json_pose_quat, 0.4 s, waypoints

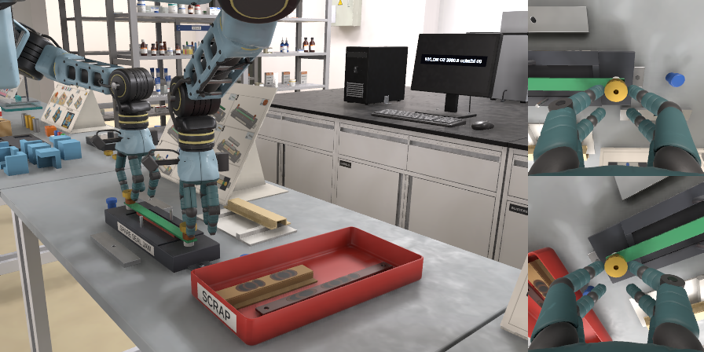R 370 -132 919, 0 -1 -100, 39 92 -1, 30, tips 18 -23 131, 19 23 131, -19 23 131, -19 -22 131. L 372 120 918, 0 0 -100, 1 100 0, 29, tips 19 22 131, 19 -23 131, -19 -23 131, -19 23 131. Base. Camera -53 -843 1232, 60 75 -27, 78 -62 0
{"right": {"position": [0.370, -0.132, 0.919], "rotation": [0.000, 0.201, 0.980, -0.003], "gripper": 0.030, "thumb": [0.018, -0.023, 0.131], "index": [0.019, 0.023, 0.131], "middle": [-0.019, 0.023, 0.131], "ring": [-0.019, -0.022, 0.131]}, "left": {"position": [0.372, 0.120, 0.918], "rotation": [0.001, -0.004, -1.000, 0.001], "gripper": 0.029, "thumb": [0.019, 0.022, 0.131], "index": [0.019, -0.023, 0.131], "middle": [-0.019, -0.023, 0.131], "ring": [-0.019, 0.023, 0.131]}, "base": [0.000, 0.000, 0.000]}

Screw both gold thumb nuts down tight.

{"right": {"position": [0.366, -0.136, 0.919], "rotation": [-0.001, 0.369, 0.929, -0.003], "gripper": 0.010, "thumb": [0.019, -0.012, 0.128], "index": [0.019, 0.009, 0.126], "middle": [-0.019, 0.007, 0.126], "ring": [-0.019, -0.006, 0.126]}, "left": {"position": [0.370, 0.113, 0.919], "rotation": [0.002, -0.180, -0.984, 0.000], "gripper": 0.021, "thumb": [0.019, 0.016, 0.130], "index": [0.019, -0.014, 0.130], "middle": [-0.019, -0.013, 0.129], "ring": [-0.019, 0.013, 0.129]}}
